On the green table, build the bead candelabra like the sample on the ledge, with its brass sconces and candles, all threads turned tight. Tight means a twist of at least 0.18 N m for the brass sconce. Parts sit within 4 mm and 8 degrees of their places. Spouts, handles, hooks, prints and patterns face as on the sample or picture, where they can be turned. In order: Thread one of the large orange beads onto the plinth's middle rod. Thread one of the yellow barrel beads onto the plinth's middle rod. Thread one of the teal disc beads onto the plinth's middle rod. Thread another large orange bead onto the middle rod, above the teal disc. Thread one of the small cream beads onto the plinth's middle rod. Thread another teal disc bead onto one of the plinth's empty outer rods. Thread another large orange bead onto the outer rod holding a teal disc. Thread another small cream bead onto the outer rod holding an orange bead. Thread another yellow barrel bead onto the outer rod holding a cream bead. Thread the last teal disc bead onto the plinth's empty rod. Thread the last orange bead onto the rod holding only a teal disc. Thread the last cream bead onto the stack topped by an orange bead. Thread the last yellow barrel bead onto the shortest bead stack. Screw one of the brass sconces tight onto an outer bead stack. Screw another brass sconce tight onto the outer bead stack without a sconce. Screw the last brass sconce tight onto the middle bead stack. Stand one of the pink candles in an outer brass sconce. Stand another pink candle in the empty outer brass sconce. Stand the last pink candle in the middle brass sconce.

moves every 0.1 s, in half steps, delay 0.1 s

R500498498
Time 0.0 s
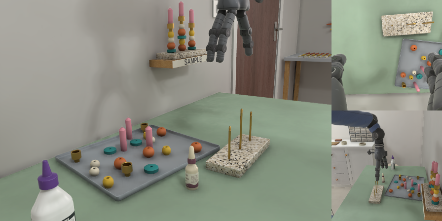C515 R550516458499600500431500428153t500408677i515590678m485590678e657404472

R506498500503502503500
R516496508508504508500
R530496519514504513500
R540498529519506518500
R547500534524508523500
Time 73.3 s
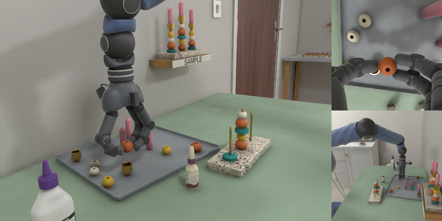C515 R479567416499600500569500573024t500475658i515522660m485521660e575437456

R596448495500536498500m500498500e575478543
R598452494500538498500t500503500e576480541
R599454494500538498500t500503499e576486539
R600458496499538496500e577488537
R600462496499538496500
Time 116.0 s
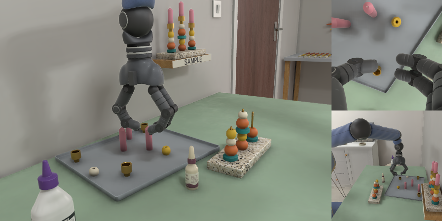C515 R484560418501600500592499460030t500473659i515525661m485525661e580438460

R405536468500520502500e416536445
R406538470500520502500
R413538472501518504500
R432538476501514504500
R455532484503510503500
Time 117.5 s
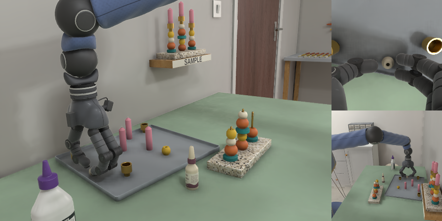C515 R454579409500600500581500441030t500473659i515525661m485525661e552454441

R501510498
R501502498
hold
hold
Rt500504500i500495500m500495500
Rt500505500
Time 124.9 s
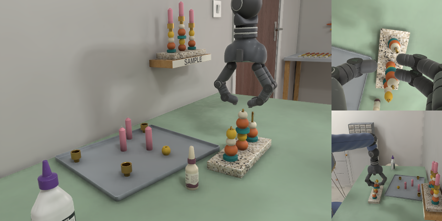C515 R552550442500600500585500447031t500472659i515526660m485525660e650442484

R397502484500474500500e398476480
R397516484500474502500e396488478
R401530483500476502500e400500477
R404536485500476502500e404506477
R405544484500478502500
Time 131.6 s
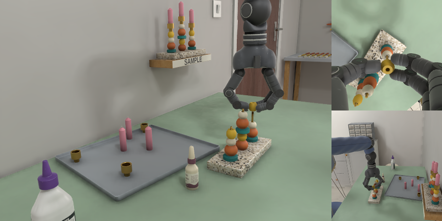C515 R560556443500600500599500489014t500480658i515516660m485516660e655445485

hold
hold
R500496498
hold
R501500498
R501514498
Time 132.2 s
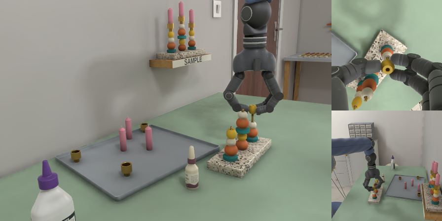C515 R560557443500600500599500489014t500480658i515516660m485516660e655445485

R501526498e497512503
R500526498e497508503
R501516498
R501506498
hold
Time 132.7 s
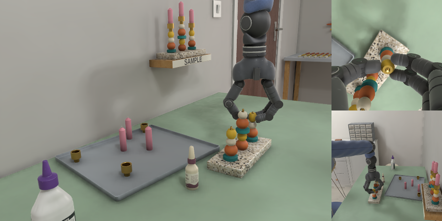C515 R560563443500600500599500489014t500480658i515516660m485516660e654447486

hold
Rt500502499m500498499
R500498498t500501500i500499500m500499500
Rt500499500i500501500m500501500
R501496498t500498500i500502500m500502500
R501486498t500496500i500504500m500504500
R498476499t500495500i500505500m500505500
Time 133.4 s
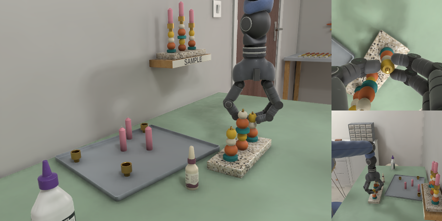C515 R561563443500600500599500489017t500478659i515517660m485517660e654447486

R488456503500498500500t500489500i500513500m500513500
R476440510500494500500t500492500m500511500
R450440523500490500500e473466490
R424452533500484500500e447460486
R409468541500482500500e433468486
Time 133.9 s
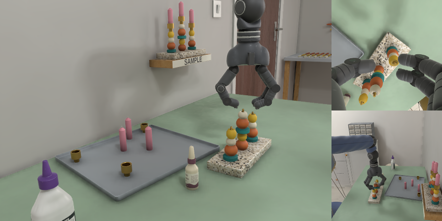C515 R552551447500600500600500495039t500468659i515530660m485530660e648439483

R409484541500482500500e429480487
R412496543502480501500e427486487
R417506539502482501500e431494488
R435516530500486502500e444502491
R457522519500490502500
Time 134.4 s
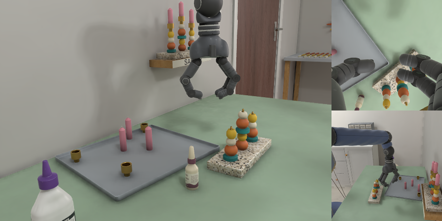C515 R530549458501600500599499511040t500468659i515531660m485530660e632435480

R482514509
hold
hold
hold
hold
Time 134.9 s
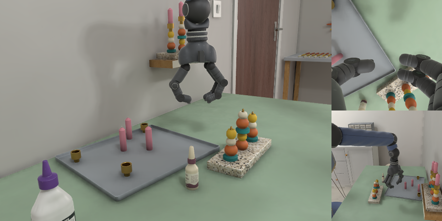C515 R525552460500600500599500516040t500468659i515531660m485530660e627435479

Rt500493507i500507507m500507507
Rt500476518i500526517m500526517
Rt500456519i500546518m500547518
Rt500454512i500551510m500551510
Rt500464502i500535502m500535502
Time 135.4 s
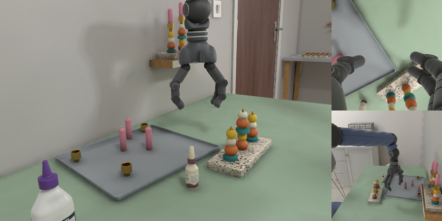C515 R524552460500600500599500515122t500428679i515573680m485573680e627436479

Rt500480497m500517498
Ri500505499
Ri500502500m500502500
R500492498t500504500i500496500m500496500
R496476499t500513500i500488500m500488500
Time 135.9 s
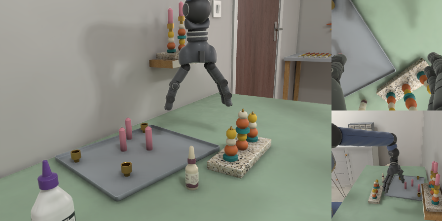C515 R525552460500600500599500515153t500409676i515590678m485591678e627436479

R486460503502498500500t500513500
R468462512502494500500t500510499i500490499m500489499
R448476523500490500500t500506500i500489500m500489500
R439492528500490500500t500506500i500489500m500488500e447496484
R439498528500490500500t500506500i500488500m500488500e442496481
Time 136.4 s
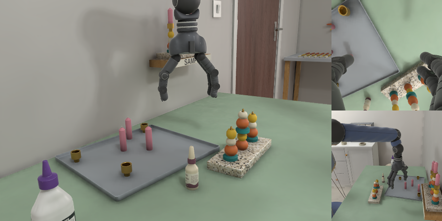C515 R514546465500600500598500521123t500425677i515571678m485570678e619432476

R439502528500490502500t500506500i500489500m500488500e442500481
R441508527500490502500t500507500i500489500m500488500
R443512527502490501500t500508500i500488500m500488500
R443516527502490501500t500509500i500488500m500488500
R442522525502490501500t500509500i500488500m500488500
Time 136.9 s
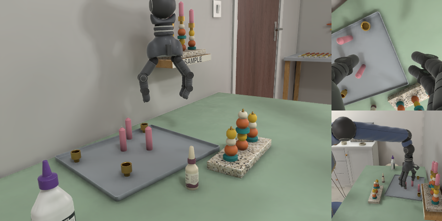C515 R498549473501600500595500531095t500436677i515554678m485553678e603433471

R444526524500490502500t500509500i500488500m500488500
R448532523500490502500t500509500i500488500m500488500
R452538522502492501500t500509500i500488500m500488500
R457546517502494501500t500510500i500488500m500488500
R466552513500494502500t500512500i500488500m500488500e460556496
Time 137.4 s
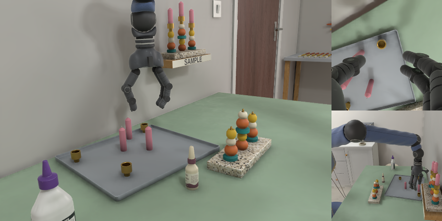C515 R484559480501600500592500538064t500450677i515537678m485535678e588440466

R480552509t500512500i500495500m500495500e476558504
R491548506502498501500t500512500i500495500m500495500e482546502
R496526501t500512500i500497500m500498500
Rt500502499i500497499m500497499
R501494496500500502500t500511497i500489497m500490497
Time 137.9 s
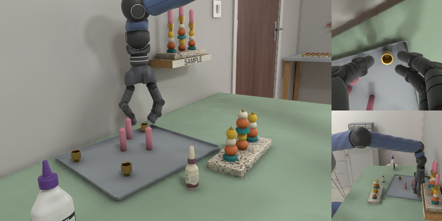C515 R480569482500600500592500540040t500466677i515528678m485528678e584448466

Rt500503500i500499500m500499500
Rt500513497i500493498m500493498
Rt500498502i500504502m500505502
R500504498t500500501m500504501
R500514498
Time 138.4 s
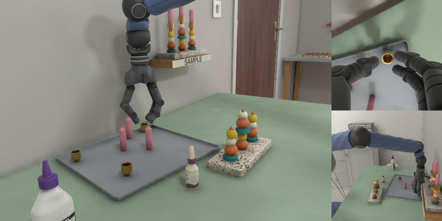C515 R480569481500600500592500540028t500473675i515524677m485524677e584448466

R502522500
R502524500i500501500
R501518498
R501510496
hold
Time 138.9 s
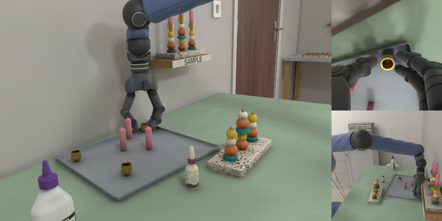C515 R480576482500600500592500540033t500471676i515527678m485527678e583451466

R501498498
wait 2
Ri500498500
Rt500505500i500494500m500496500
hold
Rt500505500i500494500m500495500
Rt500505500i500494500m500495500
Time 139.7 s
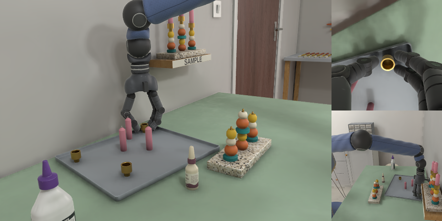C515 R480576482500600500592500540027t500475676i515523678m485525678e583452467

Rt500505500i500494500m500496500
Rt500505500i500494500m500495500
Rt500499500i500499499m500495500
hold
Rt500504499i500496499m500499500
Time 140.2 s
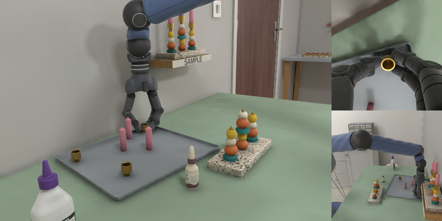C515 R480576482500600500592500540018t500478677i515518679m485518678e583452467

Rt500510497i500493498m500498499
Rt500512496i500492498m500497498
Rm500495498
R501492498t500508497i500492497
R501484498i500491497m500494498
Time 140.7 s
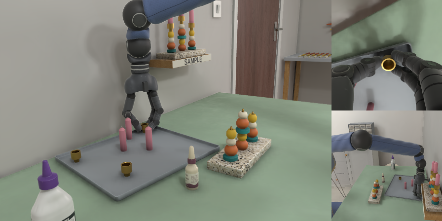C515 R480576482500600500592500540015t500481676i515517679m485519678e583452467

R505468497500498500500
R511450493500496500500
R531438484500490500500
R559440471500482500500t500509497m500493498
R575446463500476500500t500510496i500490496m500492497
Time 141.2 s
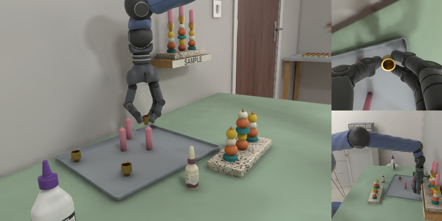C515 R484567480500600500590500544015t500480676i515517678m485519678e588446468

R583452459500474498500t500511496i500489496e572466523
R586458456500472498500m500492497e571470521
R586460456500472498500e575474521
R588462456498472499500e575482521
R588466456498472499500e573488519
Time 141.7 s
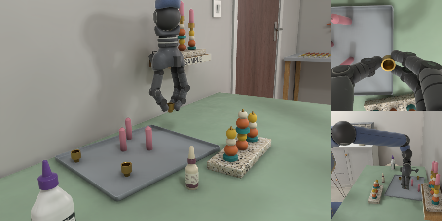C515 R507554468499600501575500566015t500481676i515517678m485518678e615435476

R590468455500470498500e574488517
R588468456500470498500e574492515
R590468455497470497500e571496513
R590472455497472497500e573500513
R587474454500472498500e571504511
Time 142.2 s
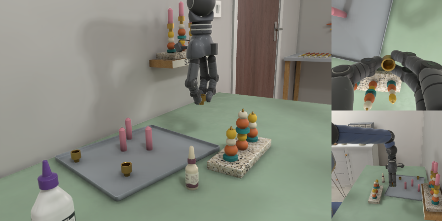C515 R529547458499600501556500583015t500481676i515517678m485518678e632432479

R590474455500470498500e573508511
R590476455500470498500e575512510
R586482456498472499500e570516507
R573490461497476497500
R555498472499482496500
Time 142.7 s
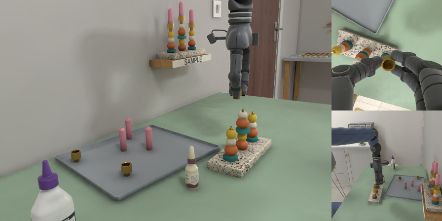C515 R555541445498600500530500595015t500481676i515517678m485518678e656435482

R533504482500490498500
R512502491500496498500
R503498497
hold
hold
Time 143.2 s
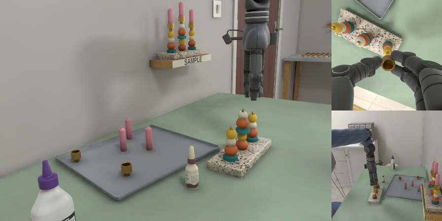C515 R561542442500600500524500597015t500481676i515517678m485518678e659436483

R501508498
R500526498
R500536498
R501532498e499514504
R501522498e501510504
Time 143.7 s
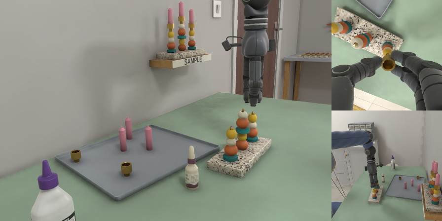C515 R560547442500600500524500597015t500481676i515517678m485518678e657438483

R501514498e501510504
R501506498
hold
hold
R500498498500516500500
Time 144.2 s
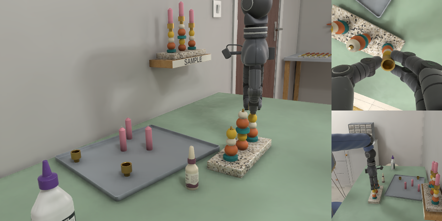C515 R561551443500600500524500597015t500480676i515516678m485518677e656439484

R500498498500534500500
R500496498500560500500i500491497m500492497e504506501
R500498498500586500500
R500498498502596500500e503508503
R500496498502596500500
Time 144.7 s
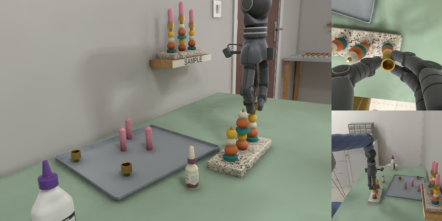C515 R560551443500600500569500572014t500480676i515516678m485518677e656440484

R500498498500598500500e502508501
R500498500500596500500
R502496500500596500500e504508501
R501496498500598500500
R500498498502598500500
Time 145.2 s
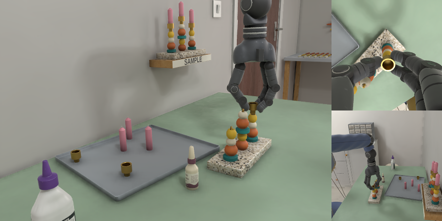C515 R560551443500600500600500499015t500480676i515516678m485518677e656441484

R500496500502596500500e502506501
R502496500500598500500
R502496500500598500500e509506502
R502498500502596500500
R501496498502596500500
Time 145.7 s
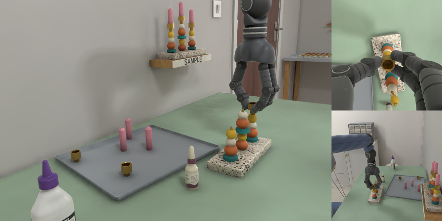C515 R560551443500600500560500420014t500480676i515516678m485518677e657443485

R501496498500598500500e507510502
R501498498500598500500
R501496498502596500500e502506501
R503496497502596500500
R501496496500598500500e507508502
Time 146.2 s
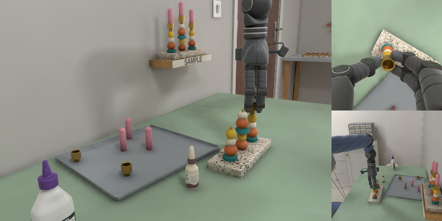C515 R561551444500600500465500406014t500480676i515516678m485518677e657444485

R501496496500596500500
R501496498500598500500e504506501
R503496497500596500500
R503496495502596500500
R501496496501598498500e499506502
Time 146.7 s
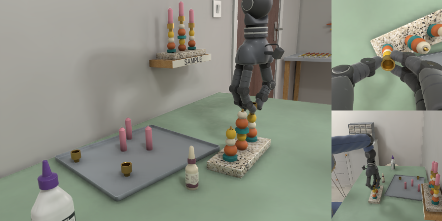C515 R561551443500600500407500462014t500480676i515516678m485518677e658445485

R501496496500598498500
R501496496500598500500e506504500
R501494498502580500500
R501492498502556500500
R500492498500532500500
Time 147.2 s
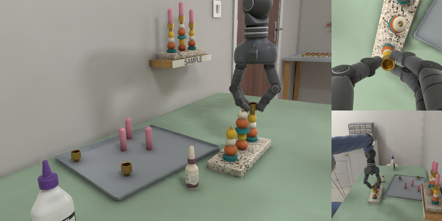C515 R561551443500600500411500546015t500480676i515516678m485518677e657445485

hold
R501492498500502500500
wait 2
R499492496
Rt500508497i500494498m500495498
R500492498500498500500t500502500i500499500m500499500
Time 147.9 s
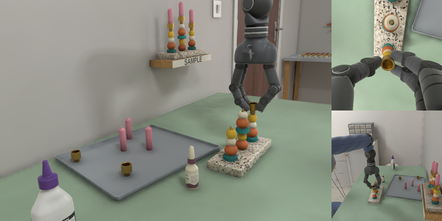C515 R561551443500600499419500558015t500480677i515516678m485518677e658446485

R501492498500492500500t500499500i500501500m500501500
R500488500500480500500t500498500i500502500m500502500
R500488500500462500500t500497499i500503499m500504499e504496499
R502492500500436500500t500495499i500507499m500505499e504496499
R502498500500414500500t500494499i500508499m500506500e504500501
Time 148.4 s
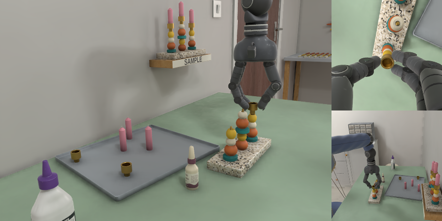C515 R561549443500600499408500539021t500477677i515519678m485521677e658445485

R502500500500406500500t500496500i500506500
R500498500500404502500m500503501e506502500
R500496500500404502500
R500496500500406500500e502500500
R500496498500404500500
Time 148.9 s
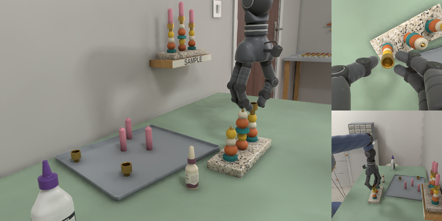C515 R561550444500600500412500453032t500472676i515526678m485526678e658445485

R500496498500404500500e502498500
R500498498500402500500
R500498498500404500500e500498500
R500498498500404500500
R500496498500402500500e504498501
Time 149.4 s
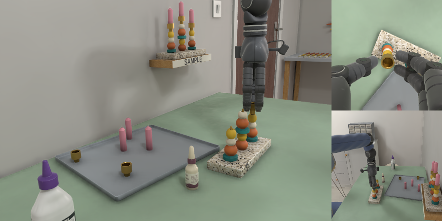C515 R561550444500600500482500402032t500472676i515526678m485526678e657443485

R500498498500404500500
R500496498500404500500e504500501
R499496496498404500500
R499496496498402500500e502498500
R499496496500404502500
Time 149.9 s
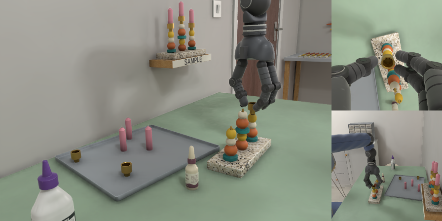C515 R560550444500600500566499425032t500472676i515526678m485526678e657442485

R499496496500404502500e504498499
R501498496500404500500
R501496496500404500500e504500501
R501498496500404500500
R501498496498404500500e506500500
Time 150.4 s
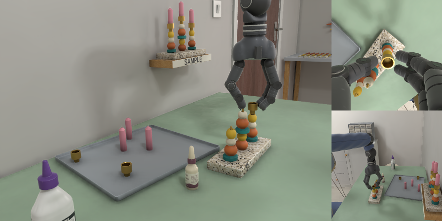C515 R560549443500600500600500506032t500472676i515526678m485526678e656441484

R501498498498404500500
R501496498500404502500e506500500
R503496495500406502500
R503496495500404500500e504500501
R503498497500404500500
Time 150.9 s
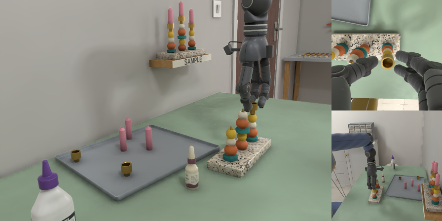C515 R560550443500600500549500587032t500472676i515526678m485526678e657440484

R501496498500404500500e506498500
R501496498498404500500
R501496498498416500500e504500499
R501498498500448500500
R501496498500474500500
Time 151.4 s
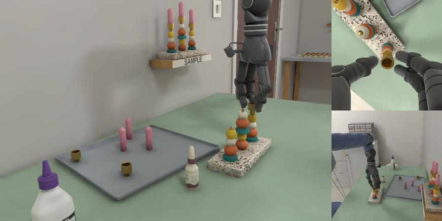C515 R560549443500600500476500597032t500472676i515526678m485526678e657438483

R501498498500484500500
R501498498500486500500
R501498498500486500500
R501496498500486500500
R501498496500486500500e501490498
